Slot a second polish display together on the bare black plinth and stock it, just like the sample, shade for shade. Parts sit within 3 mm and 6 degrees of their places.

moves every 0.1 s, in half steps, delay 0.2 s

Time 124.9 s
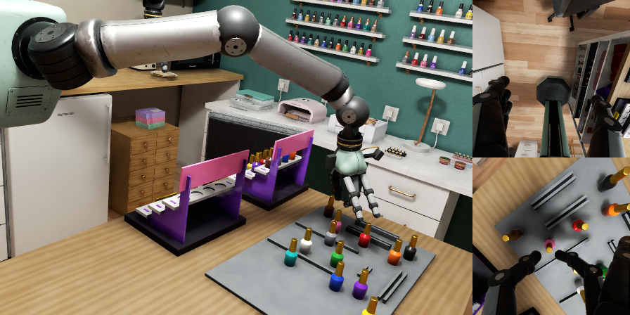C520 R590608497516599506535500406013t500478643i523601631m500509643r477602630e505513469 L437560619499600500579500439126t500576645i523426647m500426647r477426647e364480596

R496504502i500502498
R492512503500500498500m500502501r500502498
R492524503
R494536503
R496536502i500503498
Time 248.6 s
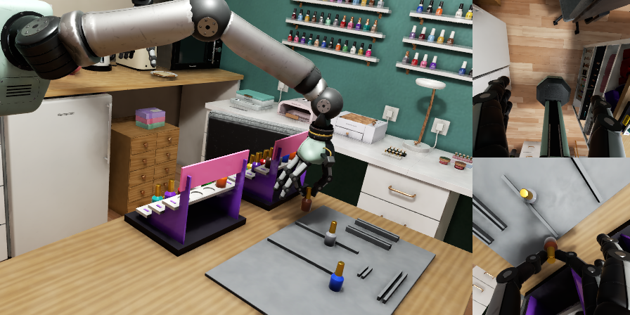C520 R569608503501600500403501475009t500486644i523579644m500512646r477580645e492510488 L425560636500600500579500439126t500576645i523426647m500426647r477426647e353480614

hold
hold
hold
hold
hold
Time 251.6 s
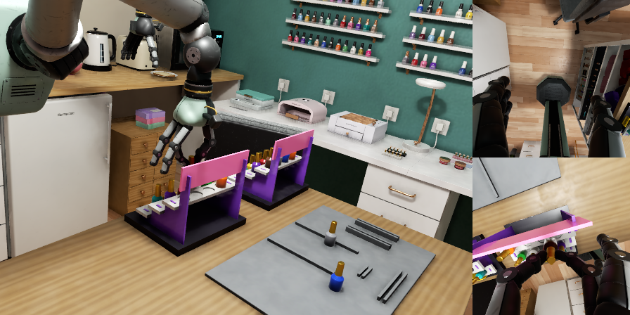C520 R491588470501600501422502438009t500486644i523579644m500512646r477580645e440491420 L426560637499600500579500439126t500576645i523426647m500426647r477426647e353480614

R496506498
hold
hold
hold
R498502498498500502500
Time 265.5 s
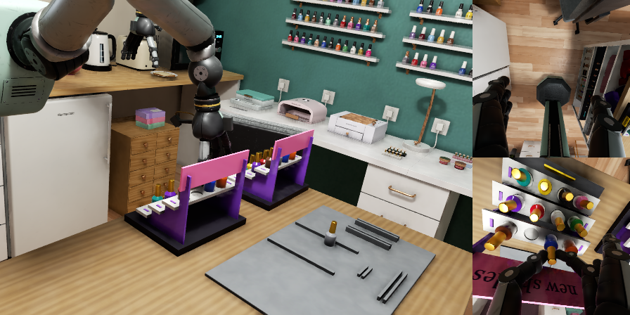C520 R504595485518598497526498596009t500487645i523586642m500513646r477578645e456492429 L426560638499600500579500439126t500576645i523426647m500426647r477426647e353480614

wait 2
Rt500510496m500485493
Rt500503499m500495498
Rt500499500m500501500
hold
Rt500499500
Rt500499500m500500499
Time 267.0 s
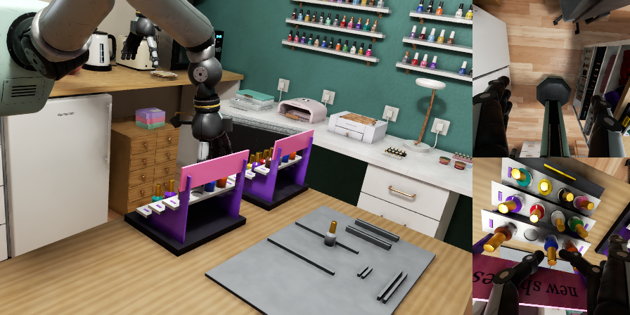C520 R504595485518598497526498596024t500479645i523596635m500520647r477591638e456492429 L426560637499600500579500439126t500576645i523426647m500426647r477426647e353480614

R510422499r500506495
R530408498
R567426496500498500500
R599460494500496502500
R618492492498496502500e562500554
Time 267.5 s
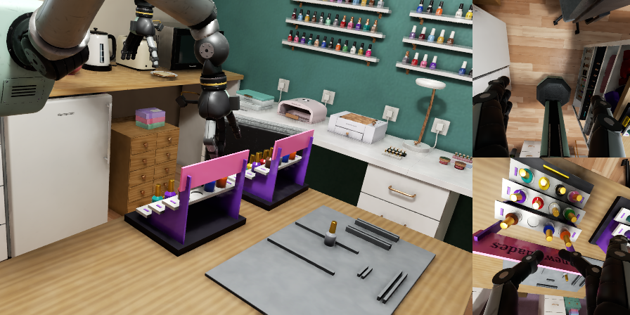C520 R509577485519598498526497596023t500479645i523595635m500519647r477602630e452486431 L426560637499600500579500439126t500576645i523426647m500426647r477426647e353480614

R622516492498496500500e568508556
R616530492498496498500
R610538491498496498500
R608544489498496498500
R606550490498496496500
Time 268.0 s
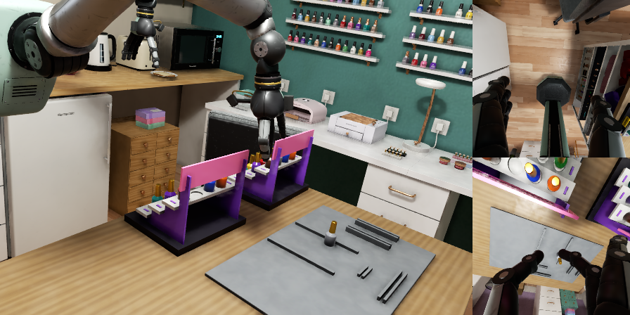C520 R541579483516599497522499597023t500479645i523595635m500519647r477602629e471490446 L426560638499600500579501439126t500576645i523426647m500426647r477426647e353480614

R598554491498496496500
R588552492498496498500
R582554492
R580558491498496496500e546552584
R565558494e537550577
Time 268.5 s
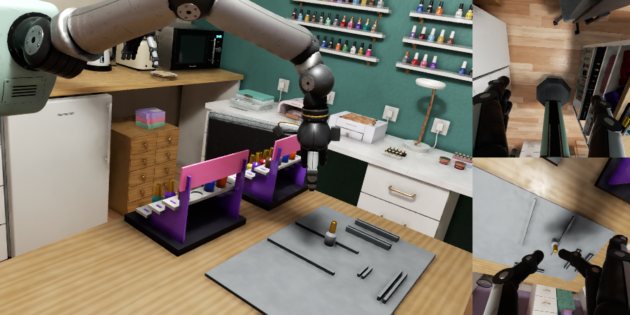C520 R569594482516599497519500598023t500479645i523595635m500519647r477602629e487503465 L426560637499600500579501439126t500576645i523426647m500426647r477426647e353479614

R542550499e528548554
R520536498500498498500e517540526
R504516498
hold
R496496502500500498500
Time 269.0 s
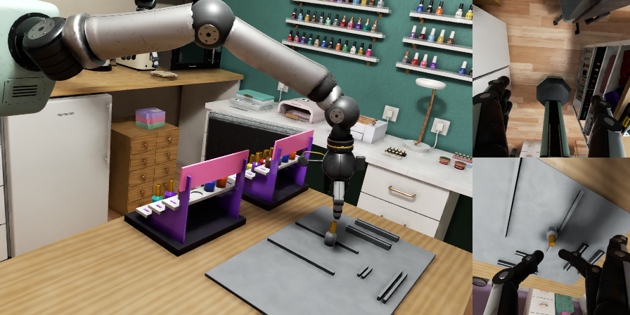C520 R582608481517599496517501599023t500479645i523595635m500519647r477602629e493513477 L426560638499600500579500439126t500576645i523426647m500426647r477426647e353480614

hold
R496502502
R496512502
R496522502
R498532502
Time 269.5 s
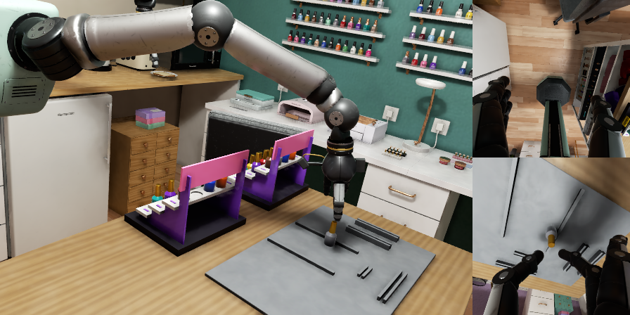C520 R582609481517598496516501599023t500479645i523595635m500519647r477602629e493513477 L426560638499600500579500439126t500576645i523426647m500426647r477426647e353480614

R498536500
R496530500
R496516500
R496504500
hold
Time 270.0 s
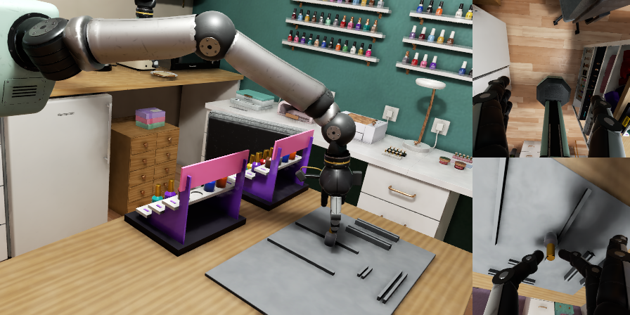C520 R583618481517598496517501599023t500479645i523595635m500519647r477602629e495518478 L426560637499600500579500439126t500576645i523426647m500426647r477426647e353480614

hold
Rt500504500i500507494m500497500
Rt500506500m500495500
Rm500495500
Rt500506500m500495500
Rt500506500m500495500
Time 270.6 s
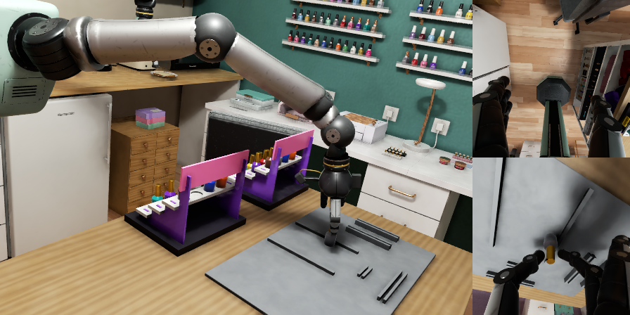C520 R583618481517598496517501599017t500482645i523599632m500516647r477602629e495518478 L426560637499600500579500439126t500576645i523426647m500426647r477426647e353480614

Rt500501500m500498500
Rt500504498i500502498m500493497r500499501
Rt500509496i500499501m500485493r500496504
Rt500513494i500495504m500480491r500494505
Ri500493505r500494505
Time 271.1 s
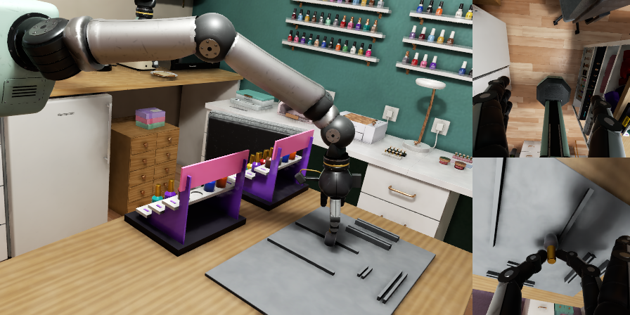C520 R583618481517598496517501599011t500485645i523600632m500513647r477602630e495518478 L426560637499600500579500439126t500576645i523426647m500426647r477426647e353480614

Rt500513494i500493505r500494505
Ri500493505r500493505
Ri500493504
Rt500512495i500493504r500494504
Ri500494503m500481491r500493504
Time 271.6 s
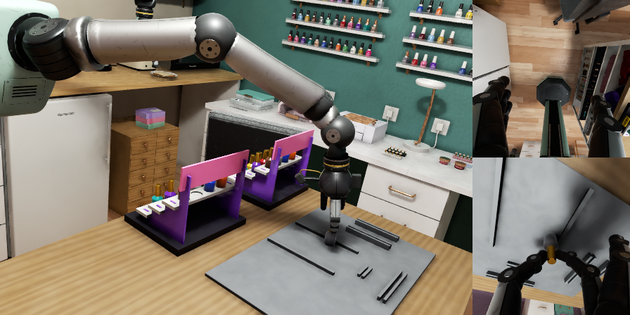C520 R583618481517598496517501599009t500486644i523591639m500513646r477592638e495518478 L426560637499600500579500439126t500576645i523426647m500426647r477426647e353480614

R494486499i500494503r500493504
R490466499i500494503
R476446501i500494503r500495502
R454428501
R436420498r500496502
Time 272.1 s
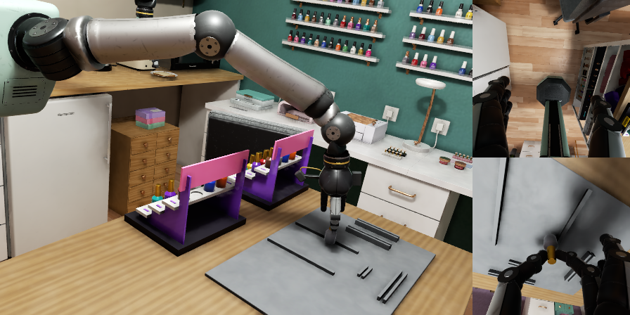C520 R582614481517598496516501599009t500486644i523581644m500513646r477584643e493513475 L426560638499600500579501439126t500576645i523426647m500426647r477426647e353480614

R426422497
R420426497
R414424498
R406422497e443450439
R402422496e439458438
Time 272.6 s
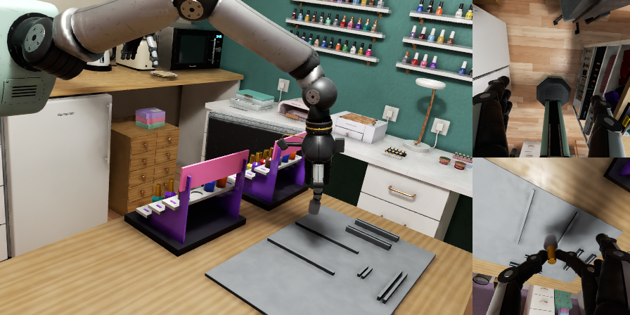C520 R564593480519598496516501599009t500486644i523578645m500513646r477579645e479493459 L426560637499600500579500439126t500576645i523426647m500426647r477426647e353480614

R398426498e436456448
R396430498e431456457
R392434497e426458461
R390442497e427472457
R388450497e432494446
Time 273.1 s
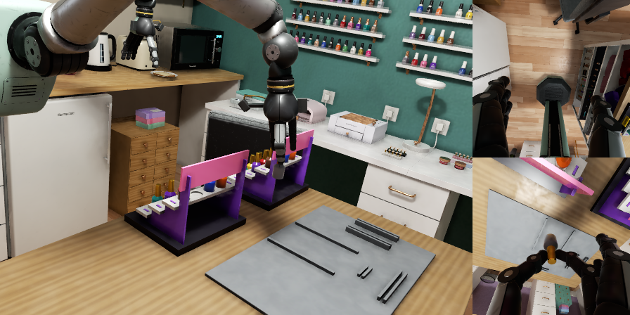C520 R537574479519598496517501599009t500486644i523578645m500513646r477579645e459481442 L426560637499600500579500439126t500576645i523426647m500426647r477426647e353480614

R384466496
R382484496
R394522495
R412562498
R446590500
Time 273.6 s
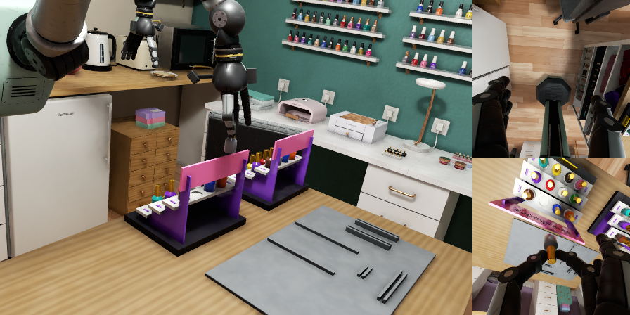C520 R507566478519598496517501599009t500486644i523578645m500513646r477579645e440482427 L426560637499600500579500439126t500576645i523426647m500426647r477426647e353480614

R476600499
R492586499
R494560497
R492530499
hold
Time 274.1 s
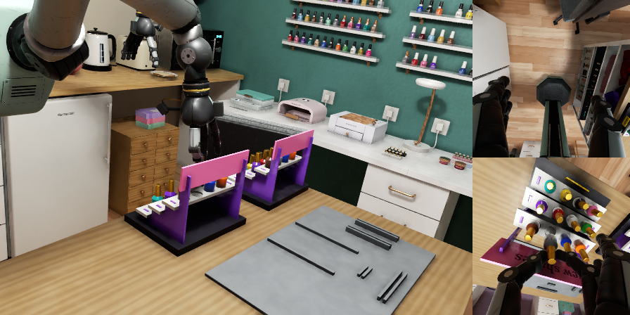C520 R497589477518598496517501599009t500486644i523578645m500513646r477579645e446490424 L427560637499600500579501439126t500576645i523426647m500426647r477426647e353480614

R496496500
hold
hold
hold
R498498500
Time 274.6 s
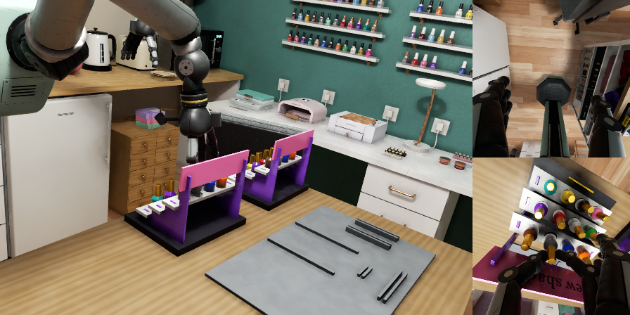C520 R497592477518598496517501599009t500486644i523578645m500513646r477579645e447491424 L426560637499600500579500439126t500576645i523426647m500426647r477426647e353480614

R500498498
hold
R498498500
hold
hold
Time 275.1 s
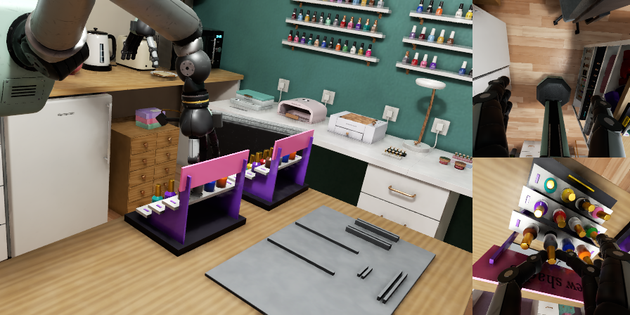C520 R498592477518598496517501599009t500486644i523578645m500513646r477579645e447491424 L426560637499600500579500439126t500576645i523426647m500426647r477426647e353480614

R496500500502500500500
R496504498506498499500
R497506496510498497500
R497508496
R496508498
R498506502
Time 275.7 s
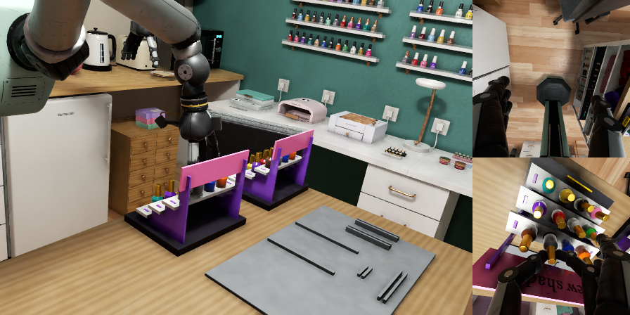C520 R497593476519598501516496599009t500486644i523578645m500513646r477579645e444492421 L426560637499600500579500439126t500576645i523426647m500426647r477426647e353480614

R498506502
hold
R496498500
R496498498
hold
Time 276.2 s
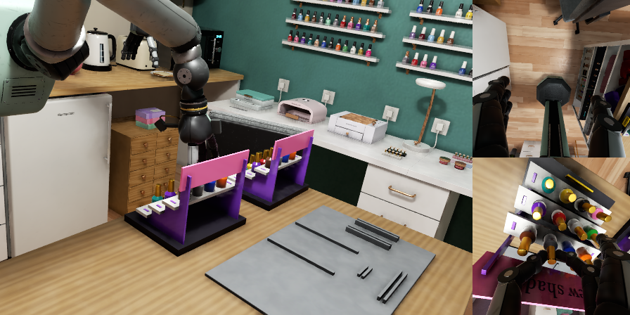C520 R497595477519598501516496599009t500486645i523578645m500513646r477579645e445493421 L426560638499600500579500439126t500576645i523426647m500426647r477426647e353480614

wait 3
Rt500511496m500482492r500499500
Rt500505498m500492497
R496498500t500499500m500500501r500501500
Rm500501500r500501500
Rt500499500
Rt500499500m500500499
Rt500498500m500501500
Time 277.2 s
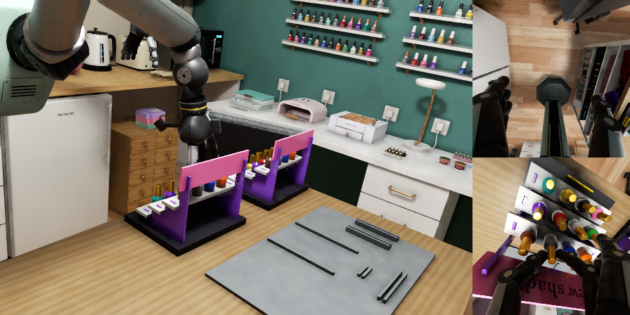C520 R497595476519598501516496599013t500484645i523578645m500515647r477579645e444493421 L426560637499600500579500439126t500576645i523426647m500426647r477426647e353480614

Rt500495500i500505498m500505500r500504498
Rt500495500i500514492m500505500r500513493
Ri500517490r500517489
Ri500516489m500501500r500515490
R498486500i500512491r500511491
R498468500i500508494r500507494
R496446500r500504497e483500492
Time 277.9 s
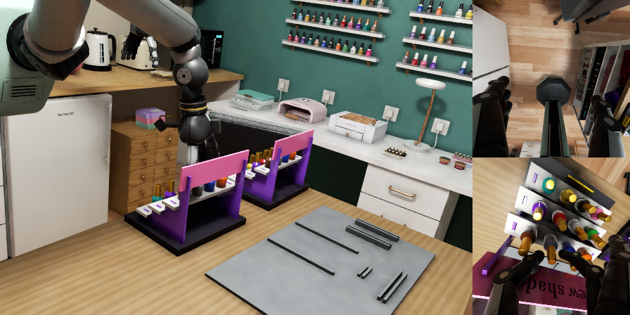C520 R497595477519598501516496599023t500479645i523596635m500520647r477597634e444493421 L426560637499600500579500439126t500576645i523426647m500426647r477426647e353480614

R496430500i500502498r500502498e481506488
R498434500i500501499r500504496e485498494
R498448500
R498468500
hold
